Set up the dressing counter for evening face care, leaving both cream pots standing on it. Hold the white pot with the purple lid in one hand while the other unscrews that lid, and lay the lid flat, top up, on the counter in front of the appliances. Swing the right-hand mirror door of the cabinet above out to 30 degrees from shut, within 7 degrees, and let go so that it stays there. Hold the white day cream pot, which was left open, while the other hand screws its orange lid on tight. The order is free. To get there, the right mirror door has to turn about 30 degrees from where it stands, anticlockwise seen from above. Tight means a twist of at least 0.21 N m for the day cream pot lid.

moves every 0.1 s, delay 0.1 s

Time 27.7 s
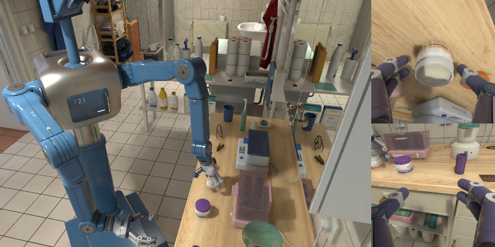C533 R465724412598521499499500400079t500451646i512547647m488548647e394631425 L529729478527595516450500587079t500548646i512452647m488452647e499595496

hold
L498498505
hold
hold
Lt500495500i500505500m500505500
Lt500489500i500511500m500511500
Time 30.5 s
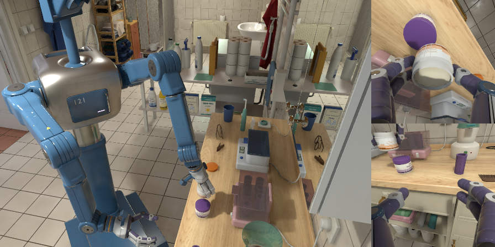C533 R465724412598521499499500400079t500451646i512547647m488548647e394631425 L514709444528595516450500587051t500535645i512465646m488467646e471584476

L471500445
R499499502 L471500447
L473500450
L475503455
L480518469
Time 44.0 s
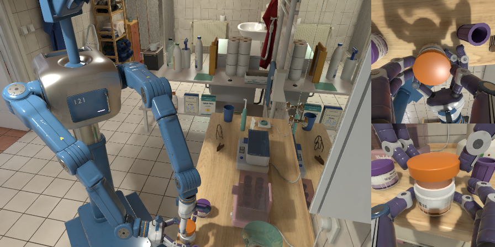C533 R496731411598521500500500400066t500467645i512563647m488537646e397651438 L498718409500600500463500407055t500535645i512464646m488462646e468605468

L496509506501495500500
L495506507501491500500
L496504507500487501500
L496504509500485501500
L497504509501484501500
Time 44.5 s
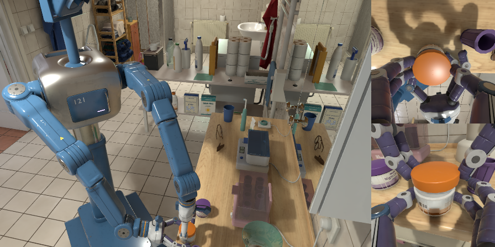C533 R496731411598521500500499400066t500467645i512563647m488537646e397651438 L498720409501600499480499402055t500535645i512465646m488462646e468606468

L498504508501484501500
L498503506501484500500
L496501506501485500500
L494501507501488501500
L494502508501499501500
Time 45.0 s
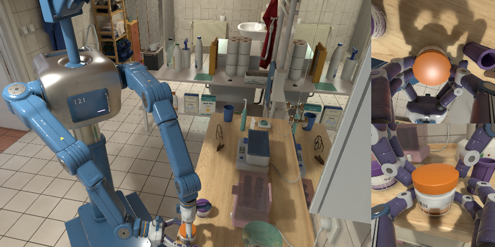C533 R496730410598521500500500400066t500468645i512563647m488538647e397651438 L498721409501600500507500400055t500535645i512464646m488462646e469607468

L495504509501509501500
L495505509501515501500
L495504509501517501500
L495504509501517500500
L495504509501515500500
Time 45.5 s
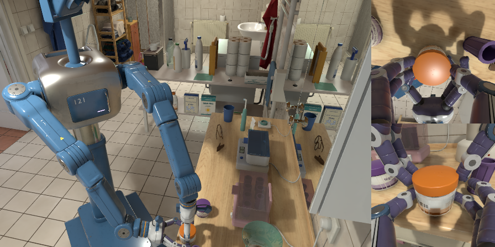C533 R496731410598521500500499400066t500468645i512563647m488538646e397651438 L498722409501600500483500401055t500535645i512465646m488462646e469608468

L495503508501510501500
hold
hold
hold
L495502507500516501500
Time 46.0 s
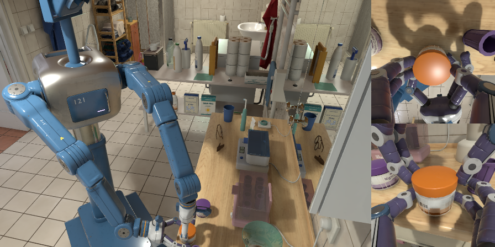C533 R496731411598521499500499400066t500467645i512563647m488538646e397651438 L498722409501600500475500403055t500535645i512465646m488462646e469608468

L495502507500533501500
L495502507500546501500
L495502507500552501500
L495502507500556501500
L495502507500558501500
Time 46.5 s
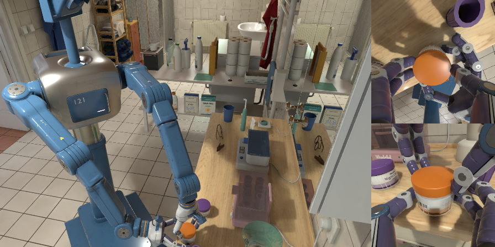C533 R496731411598521499500499400066t500467645i512563647m488538646e397651438 L497722409501600500414500450054t500535645i512465646m488463646e468608468

L495503508501558501500
L495503508501558501500
R496495506501499499500 L495503509501558501500
L495503509501557501500
L495503510501557501500
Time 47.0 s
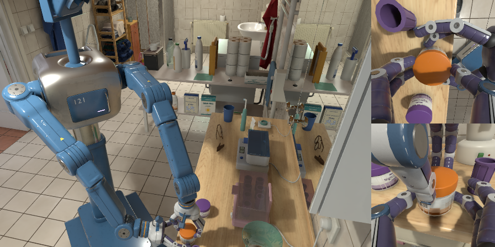C533 R497731410598520500500500400066t500467645i512563647m488538646e397652438 L497722409500600499413501549054t500535645i512465646m488463646e468608468

L496503510502557501500
L496503509502558501500
L496503509502556501500
R494494507 L496503510501557501500
L496503510501558501500
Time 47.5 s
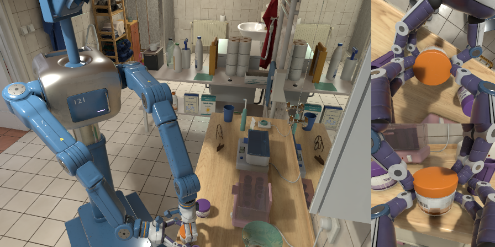C533 R497730410598520500500500400066t500468645i512563647m488538646e397652438 L497722410500600500495500600054t500535645i512465646m488463646e469608468

L496503510502558501500
L496503509502556501500
L496503509502550501500
L496503509501543501500
L496503509501531501500
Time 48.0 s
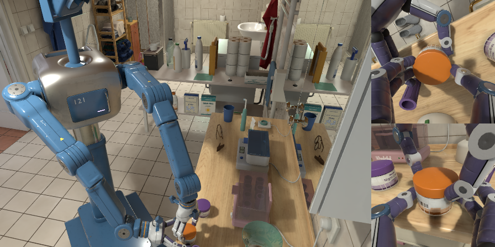C533 R497730410598520500500500400065t500468645i512563647m488539647e397652438 L498723410500600500577500563054t500535645i512465646m488463646e469608468

L496503509502522501500
L496503509502517500500
L496503509502517500500
L496503509501517500500
L496503509501517501500
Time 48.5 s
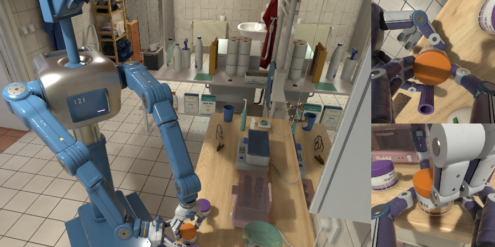C533 R497730410598520500500500400066t500468645i512563647m488539647e397652438 L498723410500600500594500533054t500535645i512465646m488463646e469608468

L496503509502516501500
L496503509502516500500
L495503509501517500500
L495503509501517500500
L496503509502517500500
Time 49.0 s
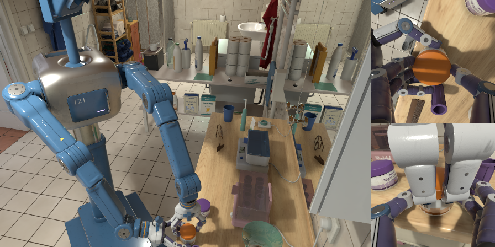C533 R497731410598520500500500400066t500468645i512563647m488539647e397652438 L498723410500600500600500504054t500535645i512465646m488463646e469608468

L496503508502516500500
L496503508501513501500
L495503509501509501500
R495494506500500500500 L495501508501498500500
hold
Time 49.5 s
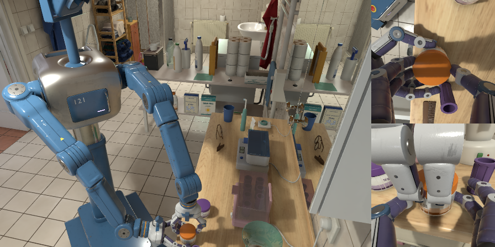C533 R497731410598520498499499400066t500468645i512563647m488538646e397652438 L498723410500600500599500489054t500535645i512465646m488463646e469609468

R495493506
hold
hold
Rt500499500i500505499m500483497
Ri500501500m500495500
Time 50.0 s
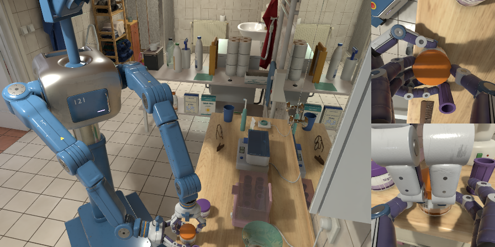C533 R497730410598520499499499400067t500467645i512564647m488538646e397651438 L498723410500600500600500491054t500535645i512465646m488463646e469608468

Rm500501500
Rt500499500i500501501m500504500 L496502508
Rt500495500i500504500m500507500
Rt500475500i500507500m500521500
Ri500506499
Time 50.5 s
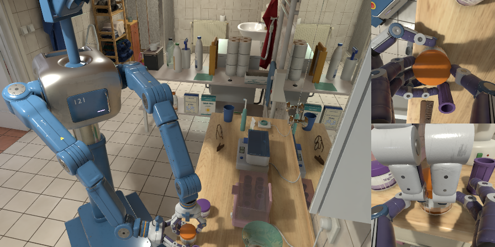C533 R496730410598520499499499400084t500457646i512570647m488548647e397651438 L498723410500600500600500491054t500535645i512465646m488463646e469609468

Rm500512499
Rm500503499
Ri500498500
R495494506i500495500m500499500
R492494506t500499500i500492500
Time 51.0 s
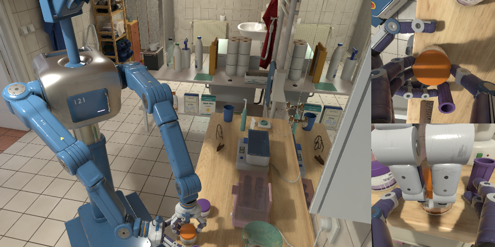C533 R496730410598520499499499400107t500441645i512570647m488559646e397651438 L498723410501600500600499491054t500535645i512465646m488463646e469609468

R489494506i500491500 L495500509
R484493505i500492500 L495491508
R479491504 L496479506
R473490504500500500500 L496463505500500500500
R468490505 L498455508
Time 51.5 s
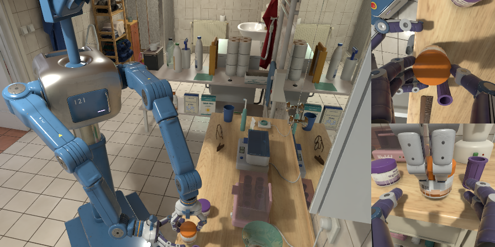C533 R488729410598521498498499400102t500440646i512560647m488559647e398643434 L499714409501600499600499491054t500535645i512465646m488463646e468601469

R463489505 L505462524
R460490504 L513475541
R462491503 L520488551
R466492503 L525494555
R474493502 L526499557
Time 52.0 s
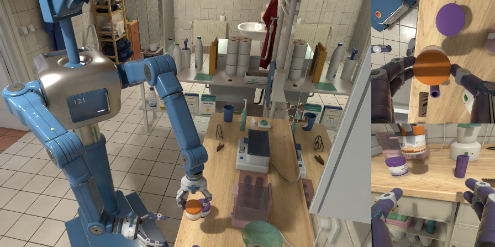C533 R469725411598521498498499400102t500440646i512560647m488559647e396633427 L506703428500600499600500491054t500535645i512465646m488463646e475583479

R481494502 L526500558
R490496503 L526499558
R496498503500500500500 L527499560
L528499561
L527499561
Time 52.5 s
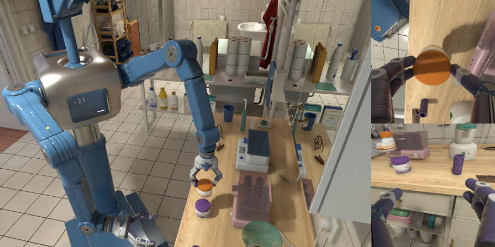C533 R464724411598521498498499400102t500440646i512560647m488559647e394631425 L520703456499600499600500490054t500535645i512465646m488463646e494577501

L526499561502499499500
L523503557
L517519544
L511534530
L505539517
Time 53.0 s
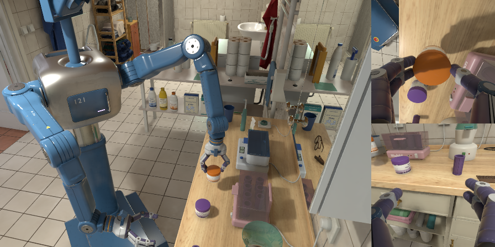C533 R464723411598521498498499400102t500440646i512560647m488559647e394631425 L530711478499600499600501491054t500535645i512465646m488463646e507584523

L501534508
L499523505
L498513506
L497504507
hold
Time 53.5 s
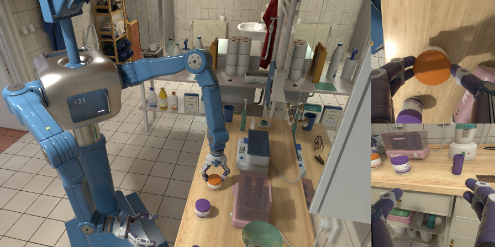C533 R464724411598521498498499400102t500440646i512560647m488559647e394631425 L531723478500600500600500491054t500535645i512465646m488463646e508592515

L498498506
hold
hold
L498497506
hold
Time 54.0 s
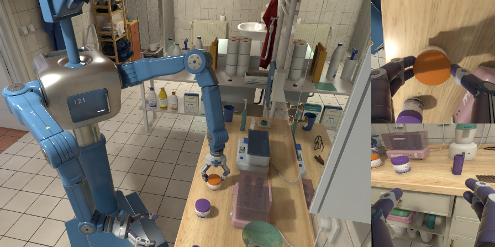C533 R464724411598521498498499400102t500440646i512560647m488559647e394631425 L530723478500600500600500491054t500535645i512465646m488463646e508592515

hold
hold
hold
L498497506
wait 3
Rt500506500i500493500m500491500 Lt500483497i500513498m500516497
Rt500510500i500489500m500489500 Lt500496500i500503500m500504500
Rt500509500i500490500m500495500 Lt500501500i500498500m500499500
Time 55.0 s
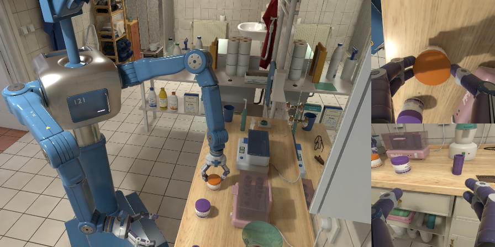C533 R464724411598521498498499400095t500443646i512556647m488554647e394631425 L530723478500600500600500491055t500536645i512465646m488463646e508592515

Rt500506500i500496500m500496500 Lt500503500i500496500m500496500
Rt500495500 Lt500507500i500493500m500493500
Rt500503501i500494500m500491500 Lt500512500i500489500m500489500
Rt500502500i500498500m500499500 Lt500509500i500492500m500494500
Rt500509500i500494500m500495500
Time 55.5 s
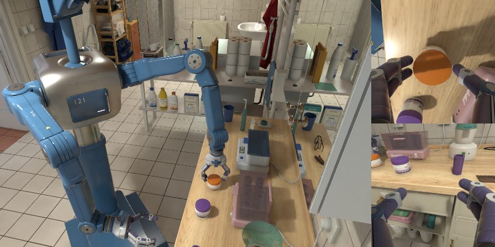C533 R465724411598521498498499400080t500449646i512547647m488546647e394631425 L530723478500600500600500491075t500546646i512456647m488453647e508592515

Rt500501499i500501500m500503500 Lt500501500
hold
Rm500503500 L498495506
Rt500499500 L498488506
L498479503
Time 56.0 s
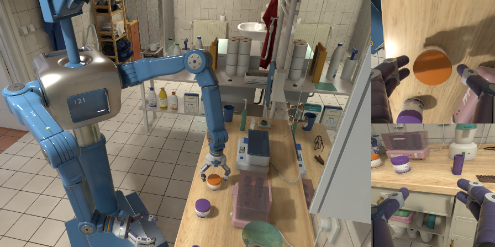C533 R465724411598521498498499400079t500451645i512547647m488548647e394631425 L530722478500600500600500491078t500548645i512453646m488453646e508591516

L494470495501501500500
L489468483501503500500
L483477468501504500500
L480489456500505499500
L479496450500506499500
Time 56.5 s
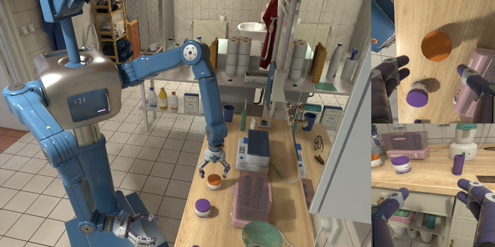C533 R464724411598521498498499400079t500451645i512547647m488548647e394631425 L526710467500600500599500487078t500548645i512453646m488453646e500582506

L479496449500507500500
L479497455499509500500
L481497462498509500500
L486498472499507501500
L491498482499505501500
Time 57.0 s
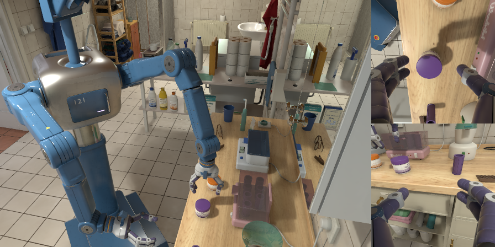C533 R464724411598521498498499400079t500451645i512547647m488548647e394631425 L516709443501600500596499473078t500548645i512453646m488453646e485584486

L495499493
hold
L500499503
hold
hold
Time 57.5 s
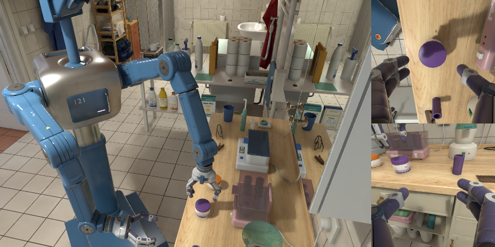C533 R465724411598521498498499400079t500451645i512547647m488548647e394631425 L514709440500600500595500470078t500548645i512453646m488453646e484585485

L500508503
L500517503
L500523504
L499524504
L499522503
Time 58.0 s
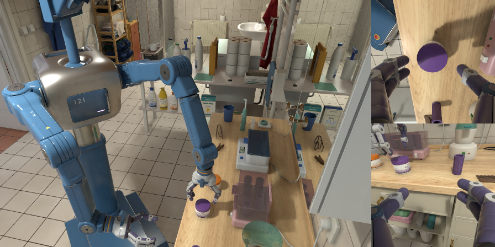C533 R464724411598521498498499400079t500451645i512547647m488548647e394631425 L514716440500600500595500470078t500548645i512453646m488453646e485591483

L499518503
L499509502
L499502502
hold
hold
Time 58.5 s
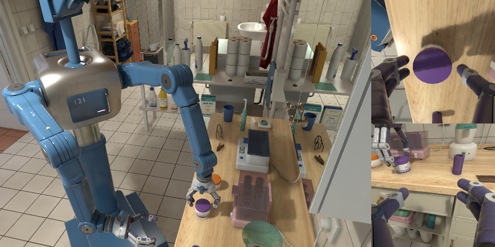C533 R464724411598521498498499400079t500451645i512547647m488548647e394631425 L514723440500600500595500470078t500548645i512453646m488453646e486596481

Lt500488500i500512500m500512500
hold
L500499503t500490500i500512500m500512500
Lt500499500i500501500m500501500
Lt500491498i500507499m500506499
Lt500480495i500514497m500513497
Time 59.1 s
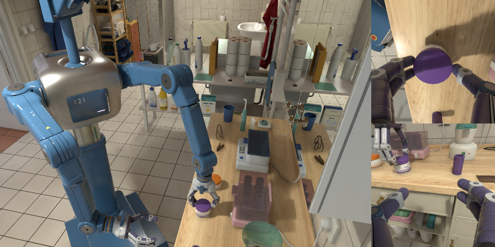C533 R465724411598521498498499400079t500451645i512547647m488548647e394631425 L514723440500600500595500470055t500537645i512464646m488464646e486596481

Lt500473493i500520496m500519496
Li500520496
Lt500473493i500523495m500521496
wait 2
L499490501
L497483498
L491481486
L484485474
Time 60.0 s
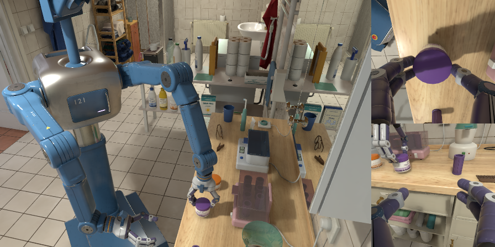C533 R465724411598521498498499400079t500451645i512547647m488548647e394631425 L514719439500600500595500470054t500536645i512464646m488465646e484592481

L478490462
L475496456
L474499455
L476501459500500500500
L480507474500500501500
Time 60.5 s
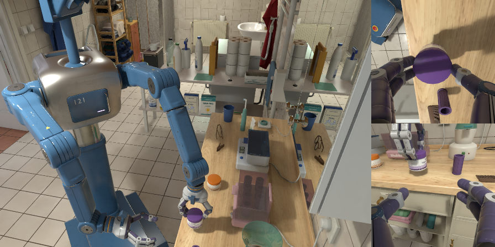C533 R464724411598521498498499400079t500451645i512547647m488548647e394631425 L503716418500600501595500470054t500536645i512464646m488465646e471600470

L486514489500500501500
L492515499
L497512503
L498506504
hold
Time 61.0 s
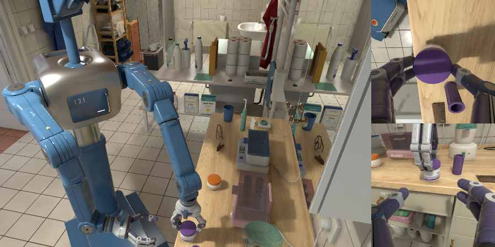C533 R465724411598521498498499400079t500451645i512547647m488548647e394631425 L499723412500600501595500470054t500536645i512464646m488465646e469608468

L496500506
hold
R501499502
R508500502
R516502503
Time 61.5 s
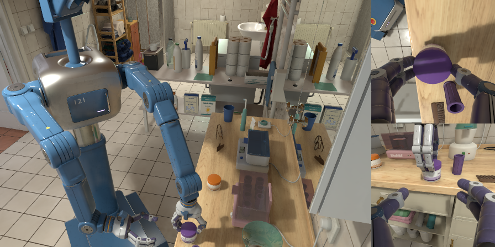C533 R465724411598521498498499400079t500451645i512547647m488548647e395631425 L499723411500600500595500470054t500536645i512464646m488465646e470608468

R527504504
R535505504
R539506505501500500500
R537506505 L496501508
R532504505
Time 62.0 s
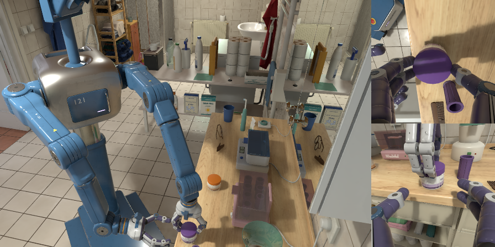C533 R482728411598521499499500400079t500451645i512547647m488548647e398640432 L499723411500600500595500470054t500536645i512464646m488465646e470608468

R527502504 L495501508
R521500505
R517498505501500499500
R511497505
R505496505500500500500
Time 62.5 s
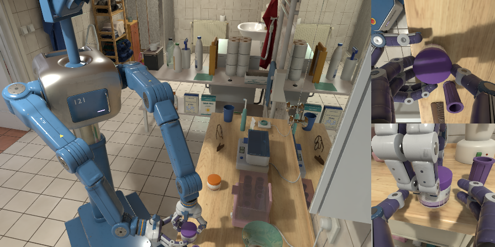C533 R496730411598520499499501400079t500451645i512547647m488548647e398650438 L499723411500600500595500470054t500536645i512464646m488465646e470608468

hold
hold
hold
R496494506
hold
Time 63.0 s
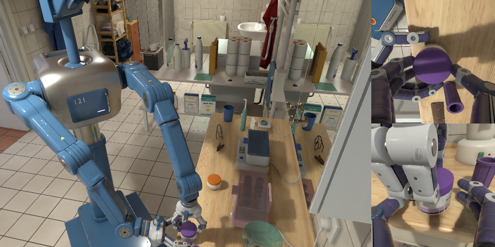C533 R497731411598520499498500400079t500451645i512547647m488548647e398651439 L499723411500600500595500470054t500536645i512464646m488465646e470608468

hold
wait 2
R495493506
R494493505
hold
R495493506
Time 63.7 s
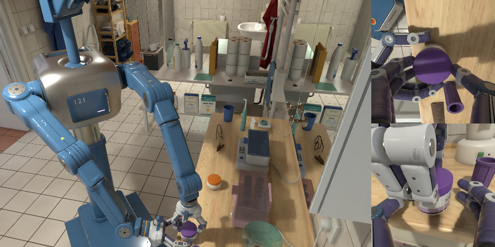C533 R497731411598520499498500400079t500451645i512547647m488548647e397651438 L499723411500600500595500470054t500536645i512464646m488465646e470608468

hold
hold
Rt500512500i500489500m500488500
Rt500513500
Ri500489500m500488500
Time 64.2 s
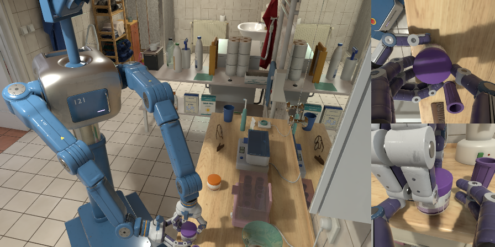C533 R497730411598520499498500400063t500459646i512540647m488540647e398651438 L499723411500600500595500470054t500536645i512464646m488465646e470608468

Rt500499500i500498500m500498500
Rt500505499i500498499m500498499
Rt500516497i500490498m500491498
Rt500526494i500483497m500483497
Rt500525494i500483497m500483497
Rt500528492i500479495m500479495
hold
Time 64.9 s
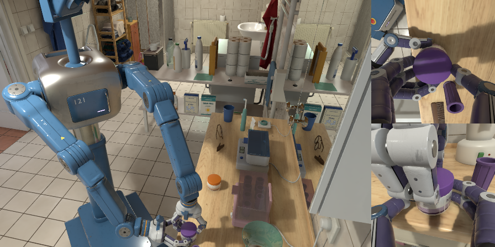C533 R497731411598521498498500400054t500463645i512535646m488534646e398651439 L499723411500600500595500470054t500536645i512464646m488465646e470608468

hold
Rm500480496 L496501508502492500500
L496501508502483500500
L496501508501474501500
L495501508501469501500
Rt500525494i500478495m500477495 L495501508501468500500
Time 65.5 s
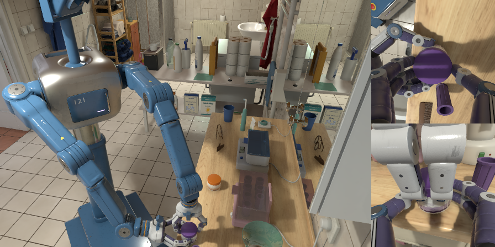C533 R497731411598521500500501400052t500465644i512535646m488535647e397651438 L499723411500600500600500502055t500536645i512465646m488465646e470608468

L494501508501471500500
R497494505 L494501509501482501500
L494501509
L494501509501497501500
hold
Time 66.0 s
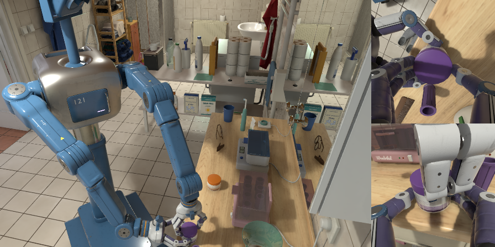C533 R497731411598520500500500400052t500465644i512534647m488535647e397651438 L499723411500600500596499528055t500537645i512465646m488465646e470608468

hold
Rt500500501i500506500m500478494 L495501507
Rt500496502i500518500
Rt500496503i500518500
Rt500501502i500518499
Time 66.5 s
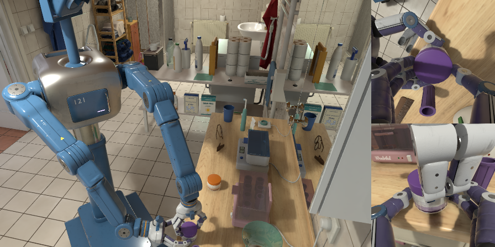C533 R497731410598520499499500400063t500458646i512547647m488529646e397651438 L499722411500600500596499529054t500537645i512465646m488466646e470608468

Rt500507501i500511500
Rt500513498i500508500
Rt500516496i500506501
Ri500506500
Rt500516495i500506500
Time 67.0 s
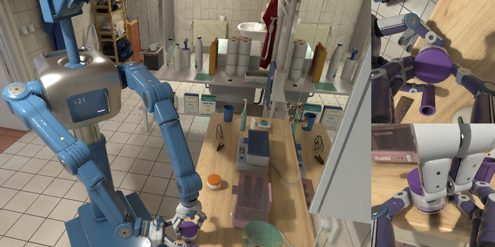C533 R497731411598520499499500400068t500460646i512561647m488530646e397651439 L499722411500600500596500529054t500537645i512465646m488466646e470608468

hold
hold
L495502508501485501500
L495502508501469501500
L495501508501456500500
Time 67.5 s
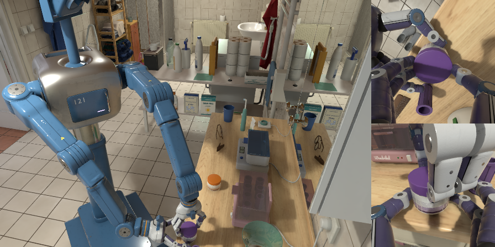C533 R497731411598521499499500400069t500462644i512565647m488532646e398651439 L499722411500600501588500548054t500537645i512465646m488465646e470608468

L495501508501448500500
L495501507501446500500
L495501507500445500500
L495501506500445500500
L496500506500446500500
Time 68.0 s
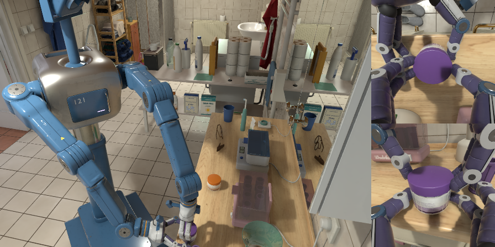C533 R497731411598521499499500400070t500461644i512565647m488531646e397651439 L499722412500600501511499599054t500536645i512465646m488465646e469607468

L496500505500446500500
L496500505500445500500
L496500505499445500500
L496501505500445500500
L496501505500445500500
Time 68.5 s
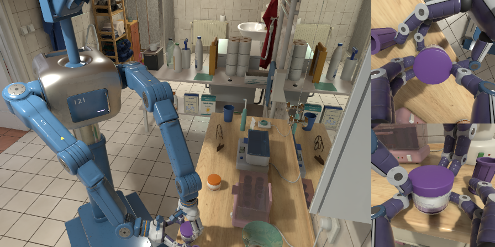C533 R497731411598520499499500400070t500461644i512565647m488531646e397651439 L498722411500600501423499564054t500536645i512465646m488465646e469607468

L496501505500445499500
L496501506500445499500
L496501506500445500500
L496501506500445500500
L496501506501444500500
